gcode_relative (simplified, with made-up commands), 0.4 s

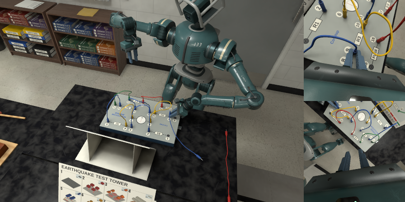R 401 -200 1170, 4 14 -99, 97 -25 0, 26. L 391 83 862, 30 -54 -78, -87 -49 1, 11. Base. Camera 1158 446 1883, -57 -38 -73, -58 82 2

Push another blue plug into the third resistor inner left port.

T2 G91 G1 X1.1 Y0.7 Z0.0 A-0.2 B-0.2 C0.1 S22.2
